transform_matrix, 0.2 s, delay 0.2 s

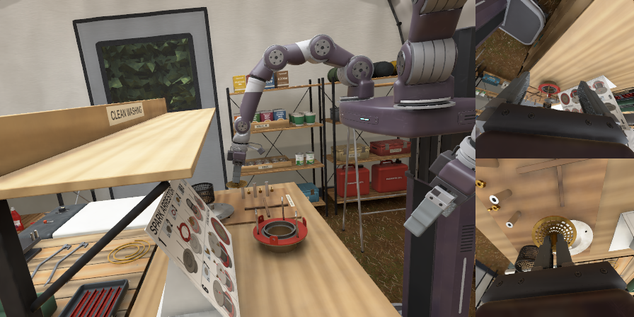R 545 -219 919, 21 -2 -98, 1 100 -2, 13. L 212 437 1018, 24 -43 -87, 86 50 -1, 94. Base. Camera 554 886 1271, -2 -97 -23, -99 5 -10
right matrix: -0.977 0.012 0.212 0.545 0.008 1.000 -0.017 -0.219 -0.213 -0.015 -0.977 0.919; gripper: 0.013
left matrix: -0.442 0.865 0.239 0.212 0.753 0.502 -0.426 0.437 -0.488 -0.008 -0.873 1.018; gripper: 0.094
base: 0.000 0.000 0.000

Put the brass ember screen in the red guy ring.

right matrix: -0.962 -0.188 0.200 0.509 -0.186 0.982 0.031 -0.126 -0.203 -0.007 -0.979 0.941; gripper: 0.000
left matrix: -0.442 0.865 0.239 0.212 0.752 0.502 -0.426 0.437 -0.489 -0.008 -0.873 1.018
